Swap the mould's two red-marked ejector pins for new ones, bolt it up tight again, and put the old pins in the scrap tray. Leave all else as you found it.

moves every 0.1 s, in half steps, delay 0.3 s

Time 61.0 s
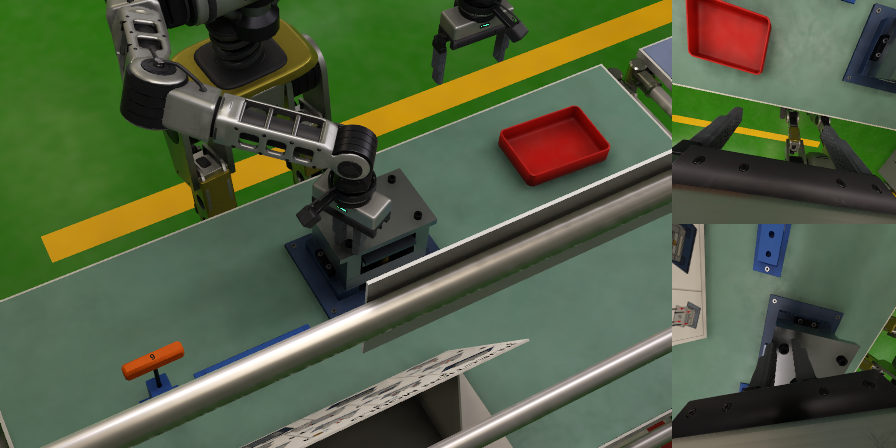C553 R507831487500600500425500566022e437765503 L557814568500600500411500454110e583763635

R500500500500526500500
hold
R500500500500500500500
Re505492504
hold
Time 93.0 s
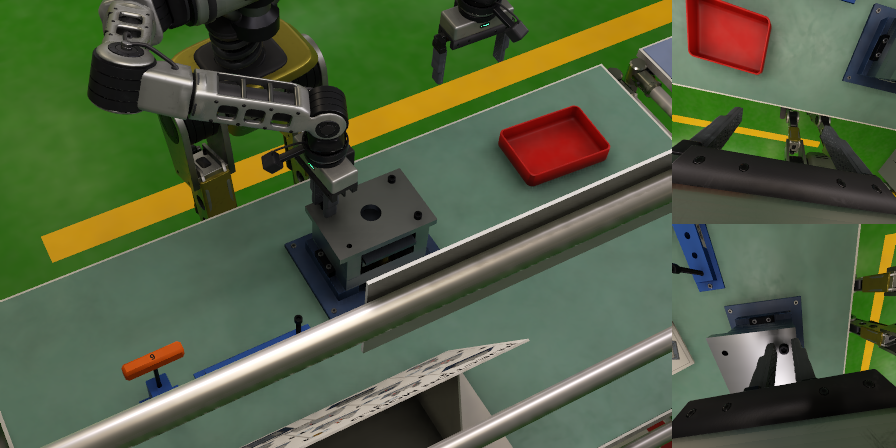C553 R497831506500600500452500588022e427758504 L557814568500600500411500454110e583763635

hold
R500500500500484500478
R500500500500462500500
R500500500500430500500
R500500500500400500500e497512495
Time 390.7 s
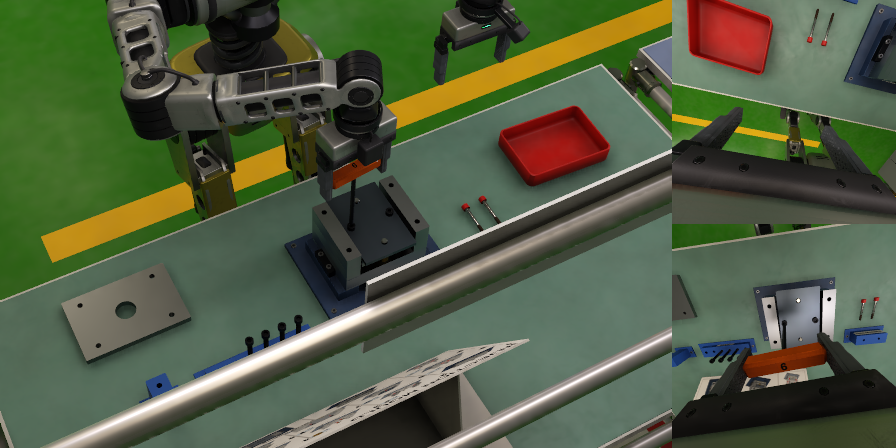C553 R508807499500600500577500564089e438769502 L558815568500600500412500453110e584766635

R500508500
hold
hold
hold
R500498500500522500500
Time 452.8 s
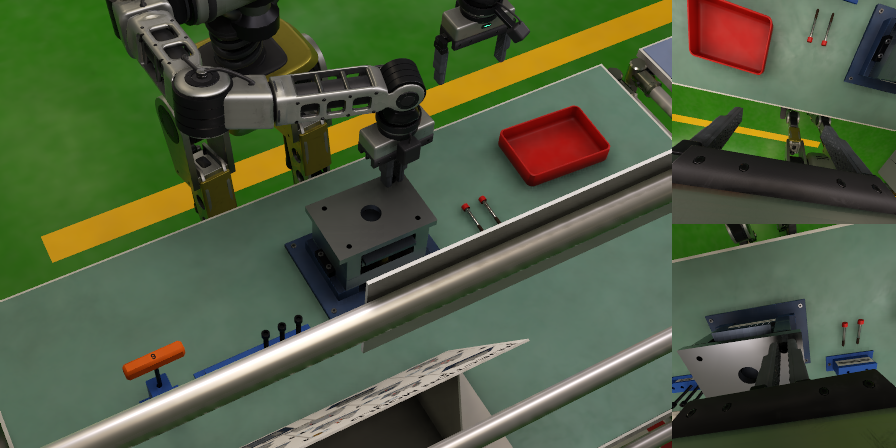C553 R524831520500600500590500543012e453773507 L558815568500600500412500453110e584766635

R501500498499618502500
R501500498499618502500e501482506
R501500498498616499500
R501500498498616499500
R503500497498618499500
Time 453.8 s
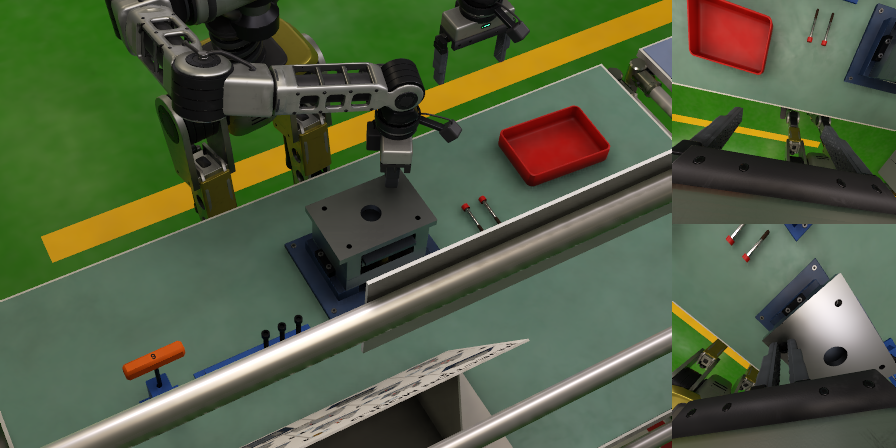C553 R524831520500600501488501401012e454767509 L558815568500600500412500453110e584766635

R501500496498616499500
R501500496498616499500
R501500496497616500500e504474514
R501500496499616502500
R501500496499618502500
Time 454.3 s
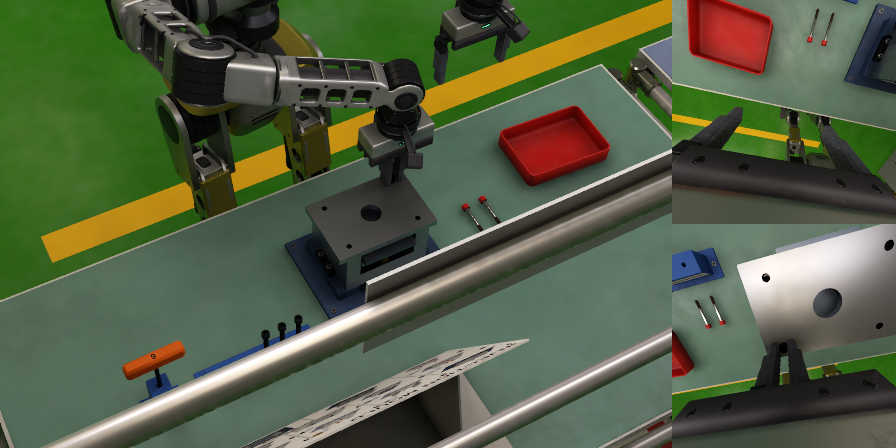C553 R524831520500600501407500463012e454762511 L558815568500600500412500453110e584766635

R501500496497618500500
R501500496497616500500
R501500496498608499500
R501500496498570499500
hold
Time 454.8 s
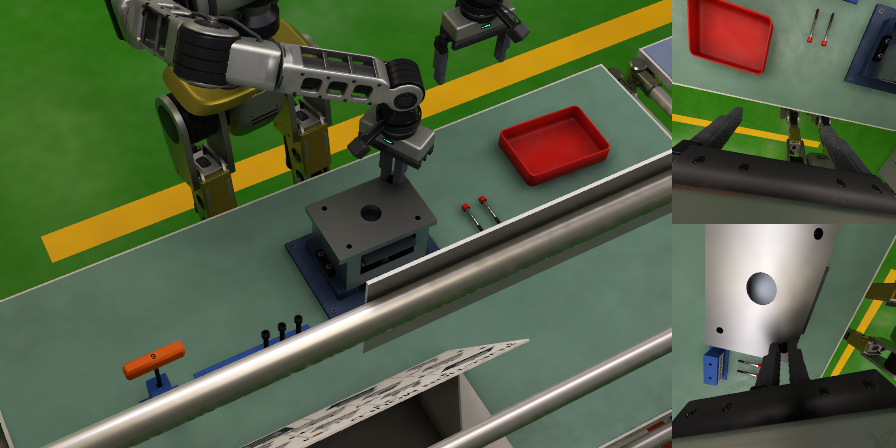C553 R524831520500600500423500564012e455756514 L558815568500600500412500453110e584765635

R501500496500504500500
hold
hold
R500500500500500500500
hold
hold
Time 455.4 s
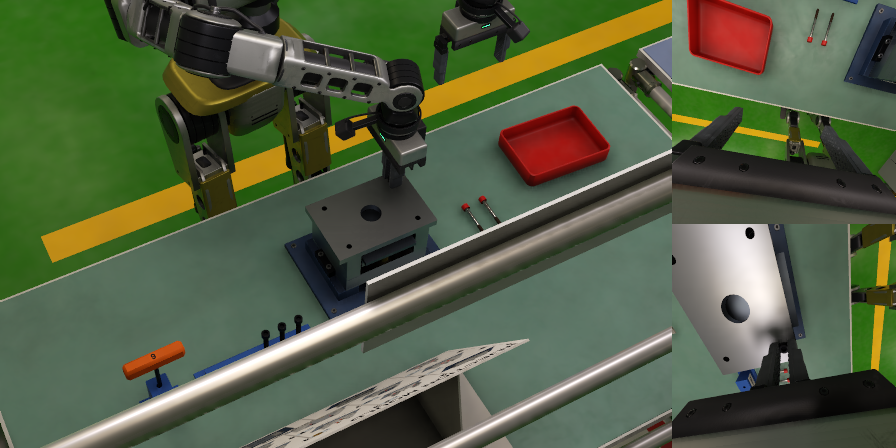C553 R524831520500600501455500589012e456754516 L558815568500600500412500453110e584766635

hold
R500500497500484500510
R500500497500462500500
R500500497500428500500
R500500500500398500500
R500500500500384500500
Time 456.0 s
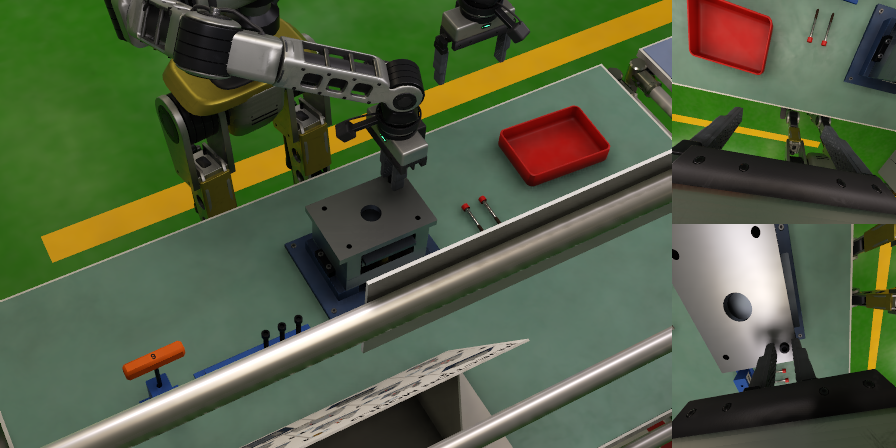C553 R524831520500600500448500586022e456754516 L558815568500600500412500453110e584766635

R500500500500380500500
R500500500500380500500
R500500500500380500500
R500500500500380500500
R500500500500380500500
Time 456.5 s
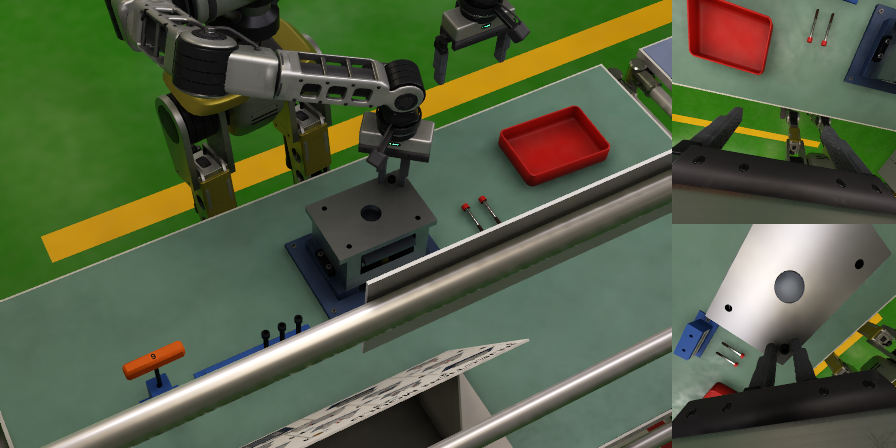C553 R524831520500600500400500507022e455759512 L558815568500600500412500453110e584766635

R502500501501380498500e497510495
R500500500500380500500
R500500500500380500500
R500500500500378500500
R500500500500380500500
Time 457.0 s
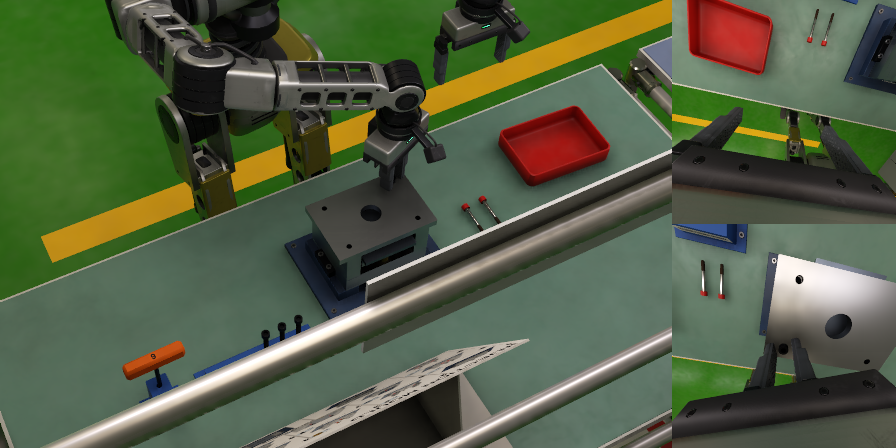C553 R525831520500600500448500414022e454764510 L558815568500600500412500453110e584766635

R500500500500388500500
R500500500500428500500
hold
R500500500500496500500
hold
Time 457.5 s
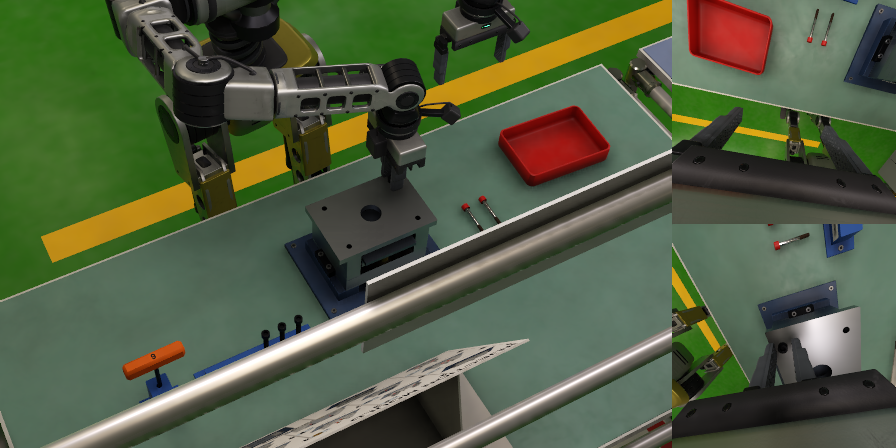C553 R524831520500600500548500412022e454769508 L558815568500600500412500453110e584766635

hold
R500500500500516500478
R500500500500538500500
R503500497500572500500
R501500498500602500500
R503500497498618499500e499478507
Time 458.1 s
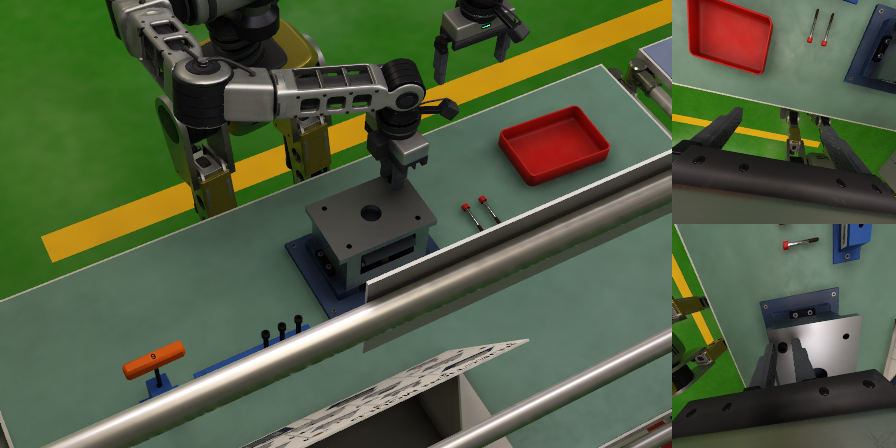C553 R524831520500600500549500413012e454769508 L558815568500600500412500453110e584766635

R503500497498622499500
R503500497498622499500
R501500496498622499500
R501500496500622500500
R501500496499622502500
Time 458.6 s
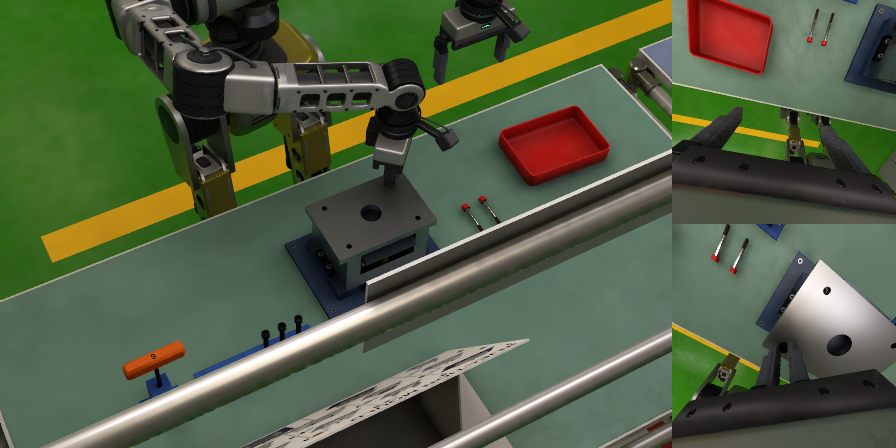C553 R524831520500600500464500407012e454765509 L558815568500600500412500453110e584766635

R501500496497622500500e506472515
R501500496497622500500
R501500496498624499500
R501500496500624500500
R501500496499622502500
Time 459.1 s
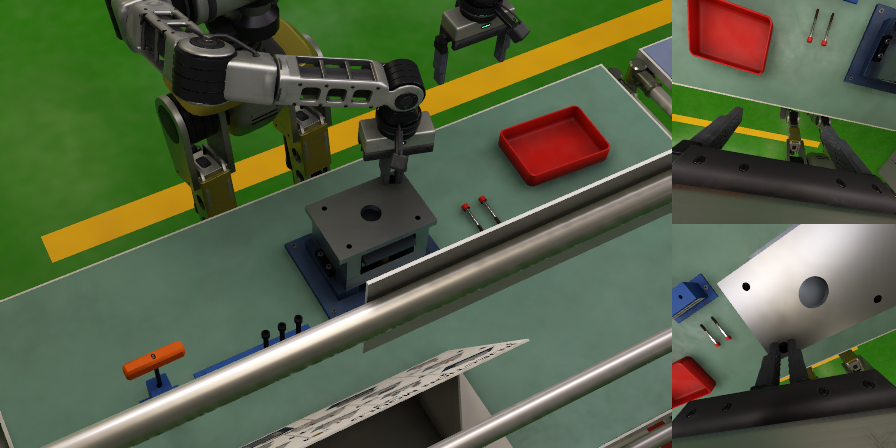C553 R524831520500600501400500490012e454761512 L558815568500600500412500453110e584766635

R501500496499614502510
R501500498498574499500
R501500498498530499500
hold
hold
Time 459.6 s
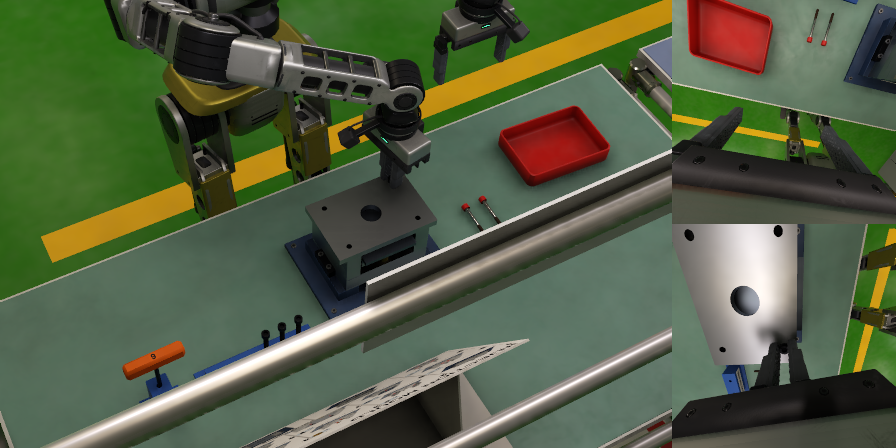C553 R524831520500600500445499584017e456755515 L558815568500600500411500453110e584766635

hold
R498478496
R492460488
R472458462
R450472435
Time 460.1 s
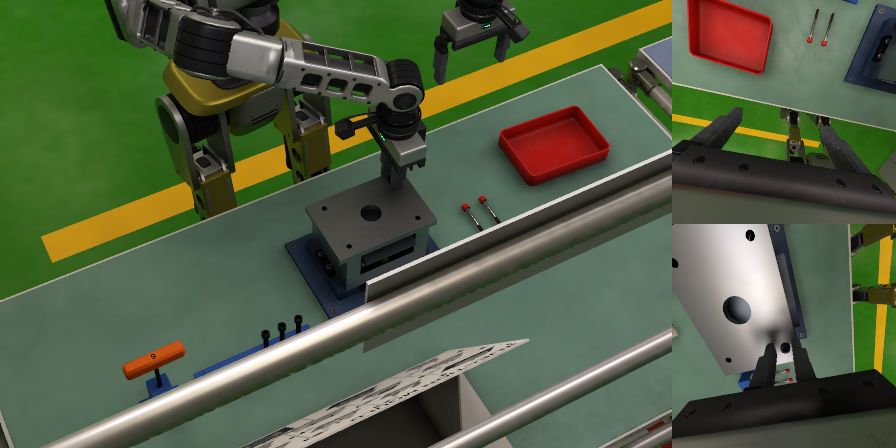C553 R524831520500600500457500590022e456754516 L558815568500600500412500453110e584766635

R436488414
R431500407500498500500
R430504406
R428506405
R428506405502498501500
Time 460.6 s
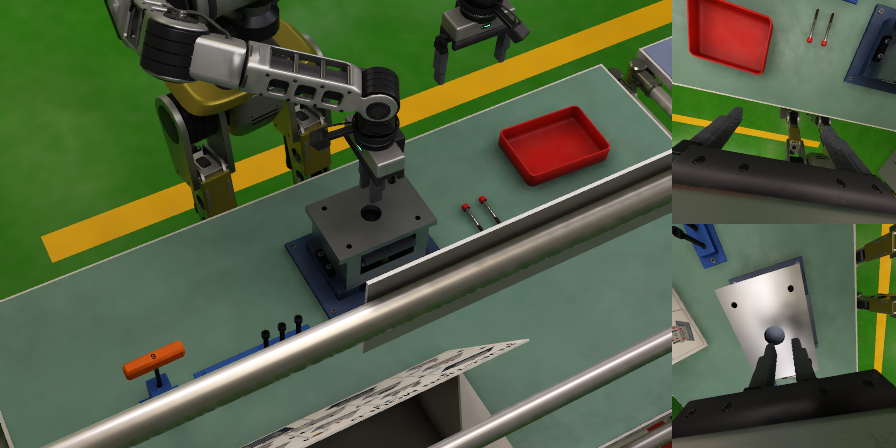C553 R513823505500600500457500590022e445751512 L558815568500600500412500453110e584766635

R428506405500498500503
R430506406
R430506406
R431506404499498502500
R431510407
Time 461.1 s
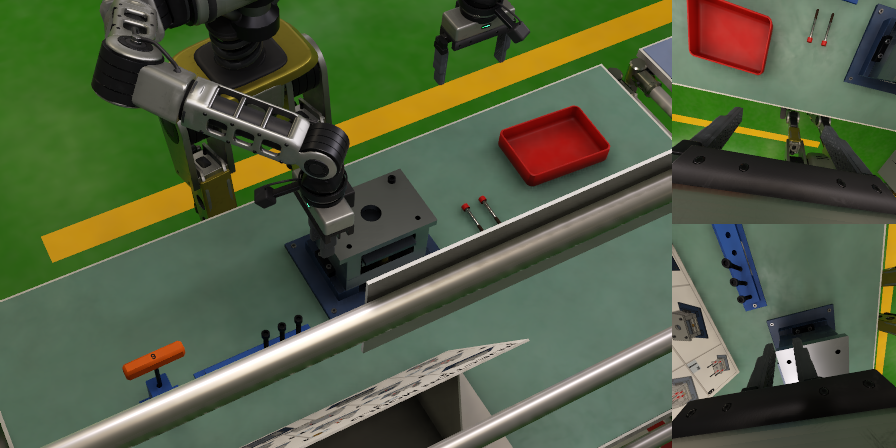C553 R494824479501600500455500589025e429756505 L558815568500600500412500453110e584766635

R443534422
R456556440
R477558468500498500500
R492546488
R498526499
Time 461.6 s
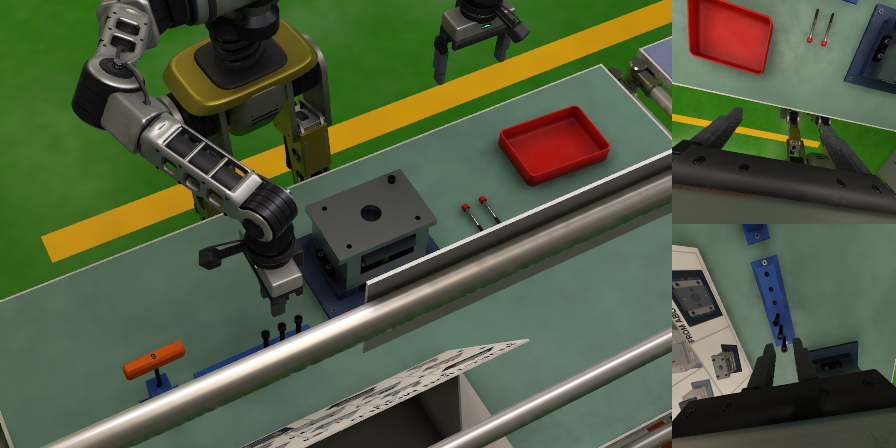C553 R477830457500600500454500589025e422764502 L558815568500600500412500453110e584766635

hold
hold
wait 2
R500512500
R500524500
R500530500
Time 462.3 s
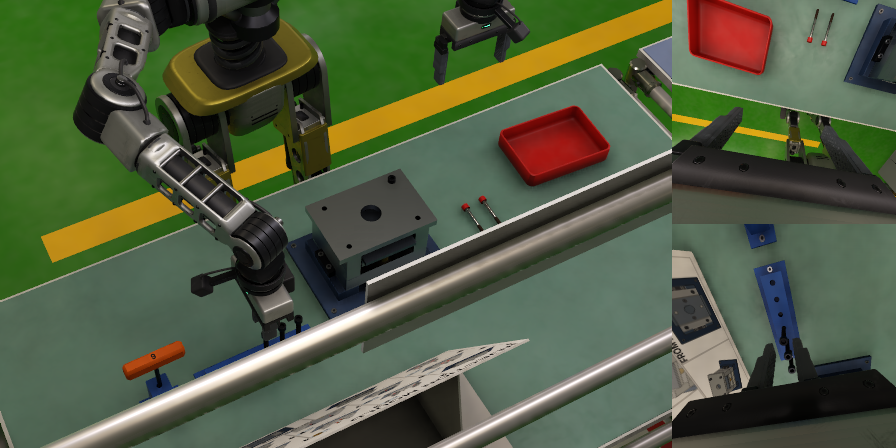C553 R475838454500600500453500588025e422769500 L558815568500600500412500453110e584766635

R501526498
R500516500
R500506500499500502500
hold
hold
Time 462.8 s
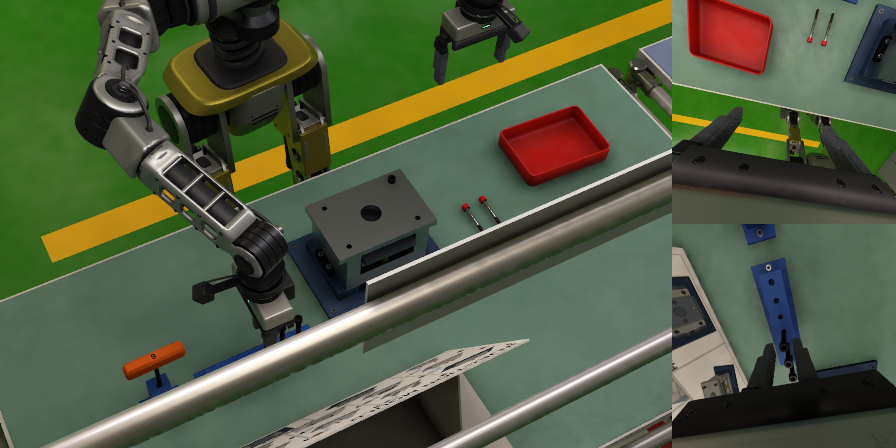C553 R475843454500600500454500589025e422771500 L558815568500600500412500453110e584766635

hold
R500500500500500500475
hold
hold
hold
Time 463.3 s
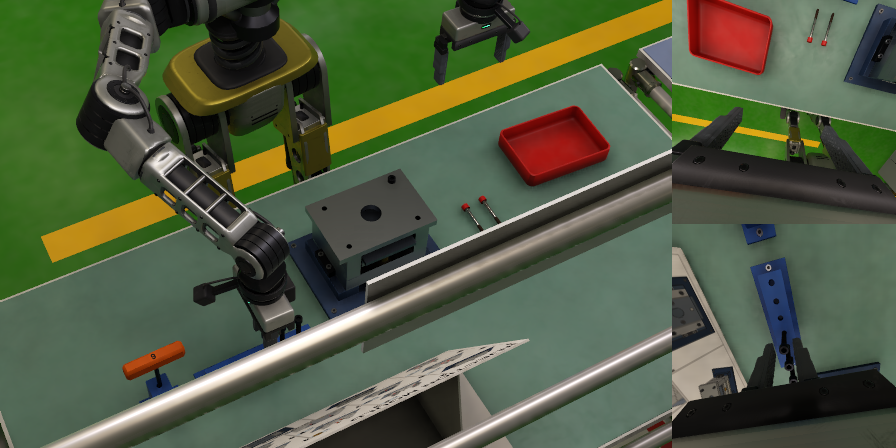C553 R475844454499600500454500589025e422772500 L558815568500600500412500453110e584766635

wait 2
R500492500500480500500
R500484500501458498500
R500476500501432498500
R500472500500414500500
R500466500500404500500
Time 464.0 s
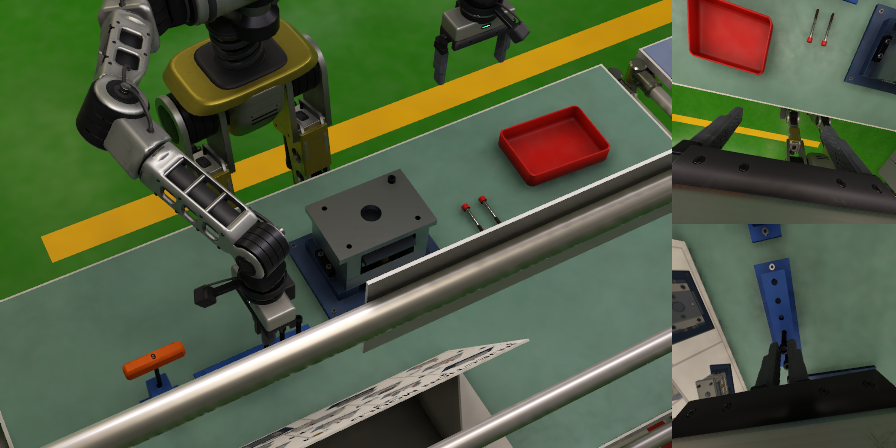C553 R475843454500600500445500584012e422772500 L558815568500600500412500453110e584766635

R500460500500402500500
R500452500500402500500
R500448500500404500500
R500444500500404500500
R500440500500402500500
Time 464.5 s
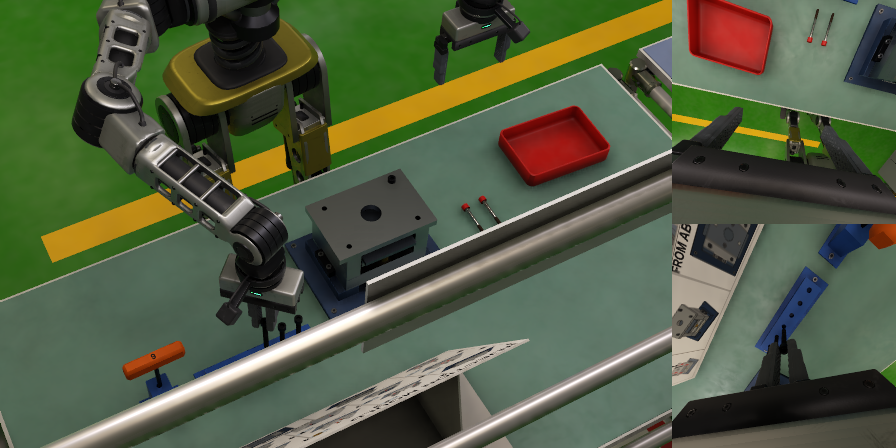C553 R475834454500600500402500518012e420770500 L558815568500600500412500453110e584766635

R502438501500402500500
R503442503502402501500
R510444510502402501500e512476507
R516448518500402500500
R526458529500402500500
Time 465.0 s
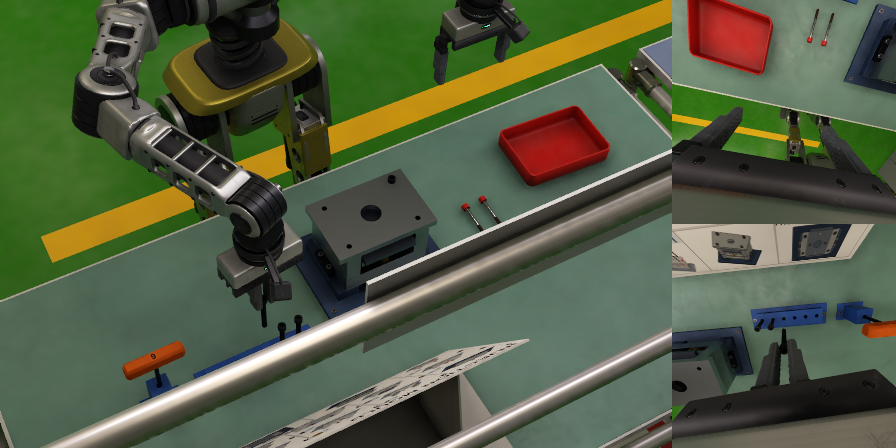C553 R475819454500600500424500435012e420767501 L558815568500600500412500453110e584766635

R532472537500402500500
R537484543500402500500
R538492545500402500500
R540498546502402501500
R540502546502404501500
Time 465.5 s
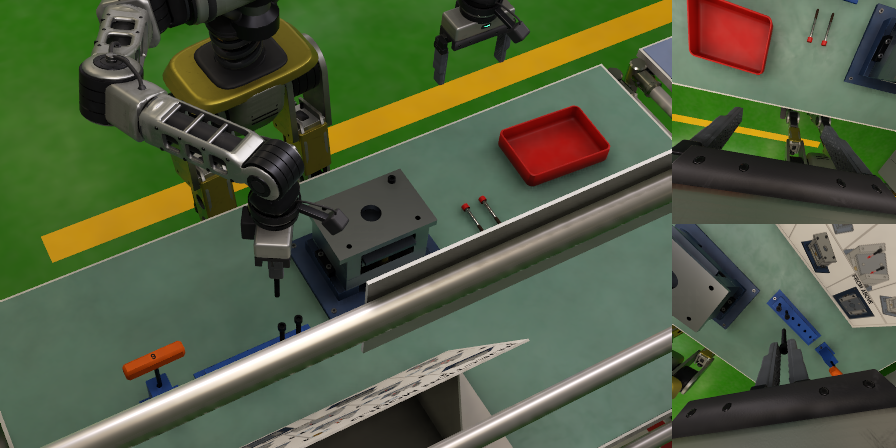C553 R481808461500600500504500400012e423762502 L558815568500600500412500453110e584765635

R540502546503404500500e515498504
R540500546501402498500
R540498546501402498500
R540500546500402500500
R538500545500404500500
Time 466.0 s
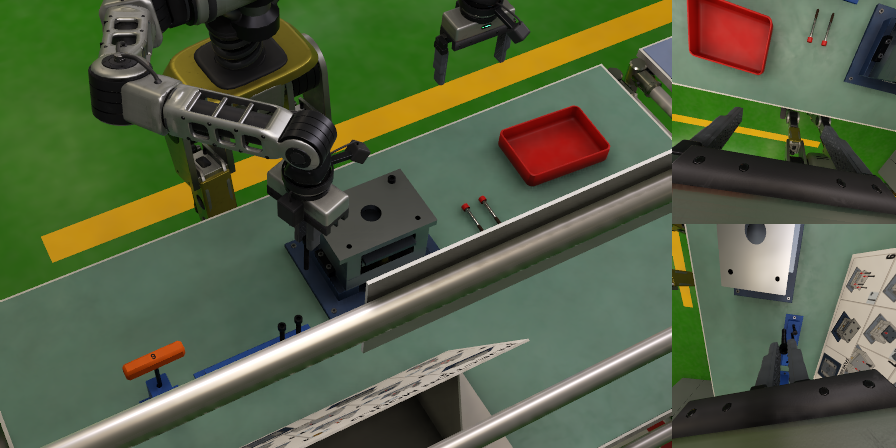C553 R491808472500600500575500434012e426762503 L558815568500600500412500453110e584765635

R538500545500404500500
R535500542502402501500
R532502537502402501500e526498506
R524506528501404498500
R518510520501406498500
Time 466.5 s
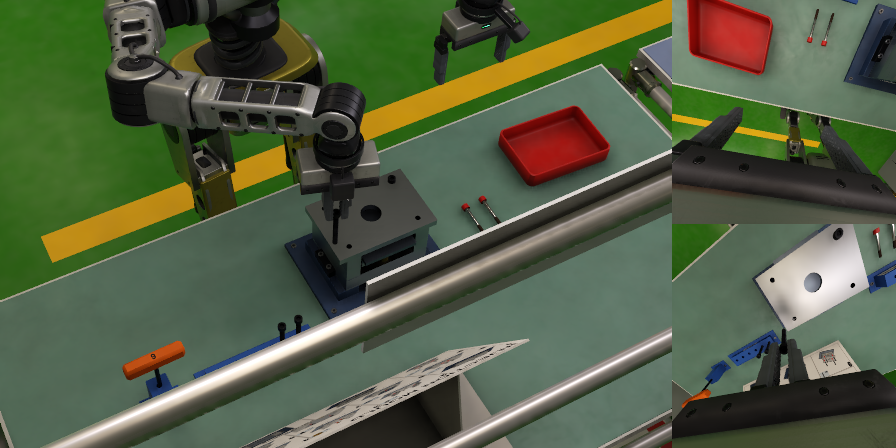C553 R502807485500600500596500526012e432763503 L558815568500600500412500453110e584766635

R510514510500422500500
R505514504500444500500
R502508501500470500500
hold
R500500500500498500500
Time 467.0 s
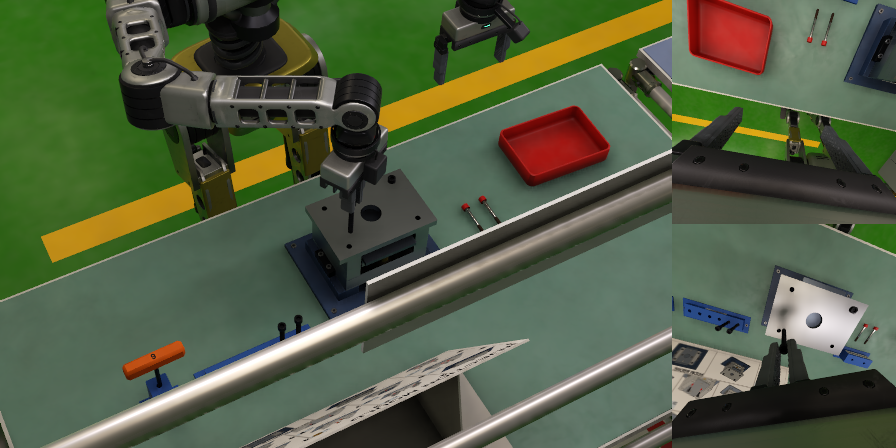C553 R507810490500600500548500588012e437765503 L558815568500600500411500453110e584766635

hold
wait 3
R500502497
R498504493
R498504490
R498504490
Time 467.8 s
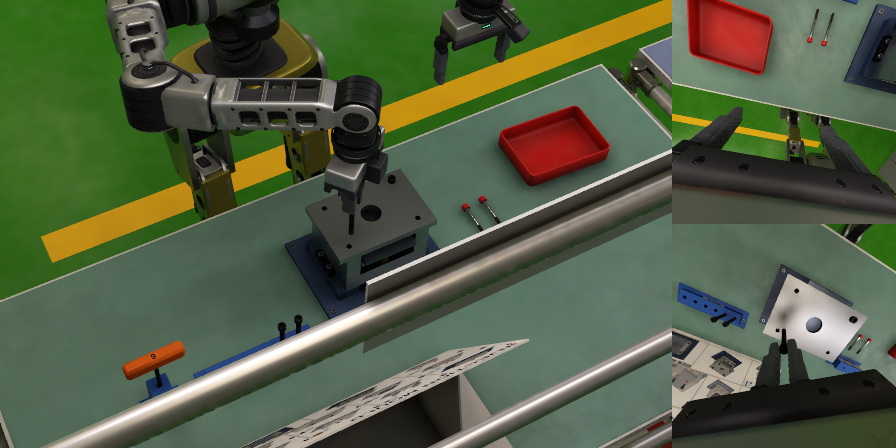C553 R507810490500600500540500591012e437766503 L558815568500600500412500453110e584766635

R498506490
R498506490
R499508492
R499508494
R500510497
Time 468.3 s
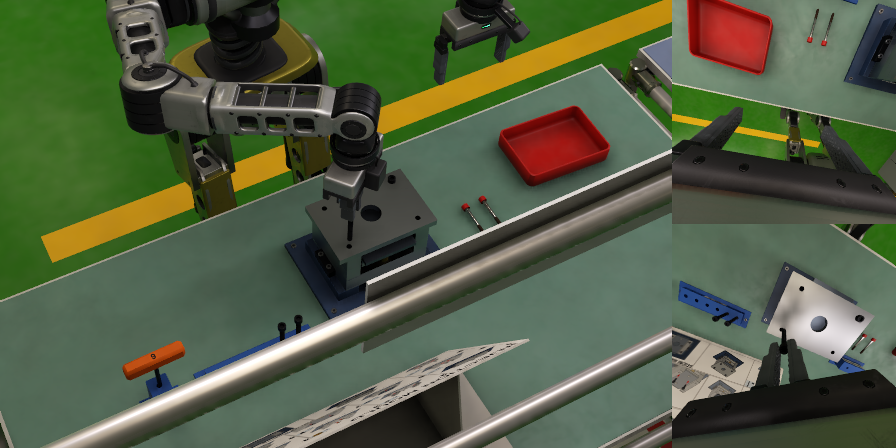C553 R507812488500600500540500591012e437767503 L558815568500600500412500453110e584766635

R500510497
R500512500
R500510500
R500510500
R500510500
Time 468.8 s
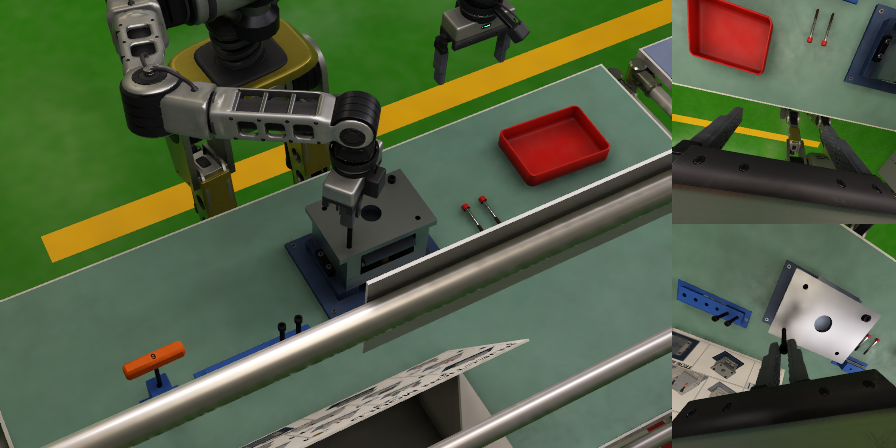C553 R507814487500600500540500591012e437768502 L558815568500600500412500453110e584766635

R500512500
R500510500
R500510500
R500510500
hold
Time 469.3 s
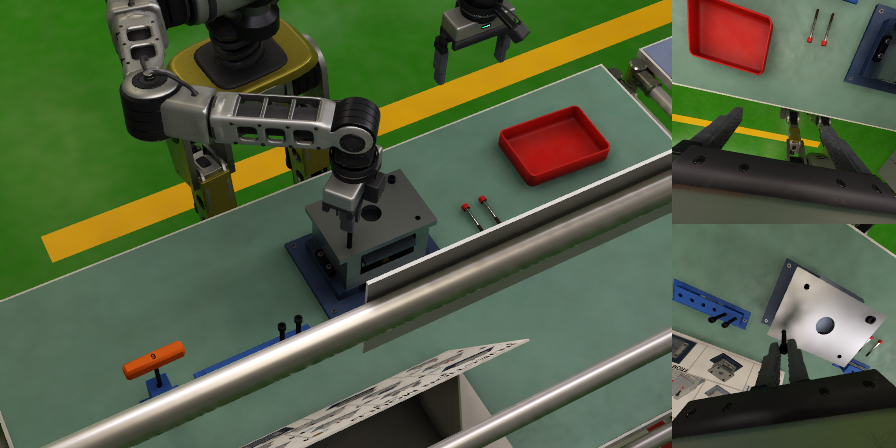C553 R507817487500600500540500591012e437769502 L558815568500600500412500453110e584766635

hold
hold
R500512500
R500526500
R500534500
R500532500
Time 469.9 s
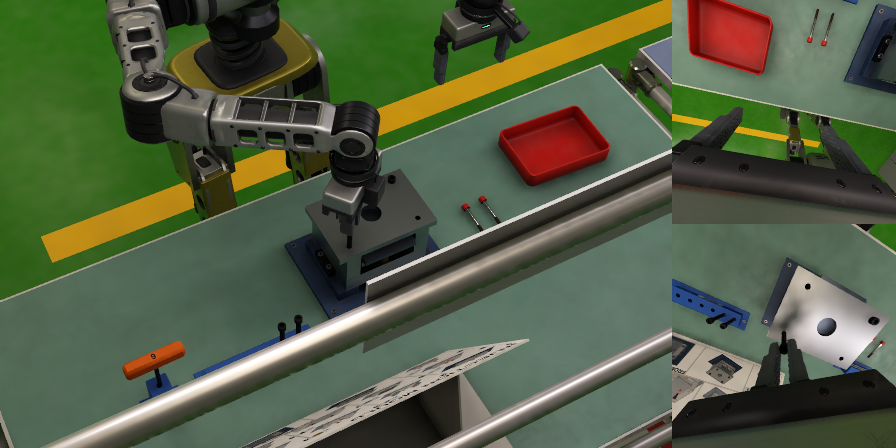C553 R507819487500600500540500591012e437770502 L558815568500600500412500453110e584766635

R501532498
R501530498
R500524500
R500518500
hold
